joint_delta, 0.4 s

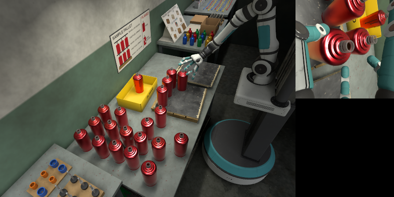R joints 17 13 137 95 42 -50, 552 25 230, 60 51 -61, 64 -77 0, 88, tips 0 -53 146, 99 -32 140, 32 45 147, -27 39 147, -95 -31 143. Torso joints 590. Base. Camera 207 1151 1040, 39 -62 -69, -88 -47 -8

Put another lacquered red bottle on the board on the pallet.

R466375470314481761536t500482501i513496489m511514500r486518500l486495490 B500500500
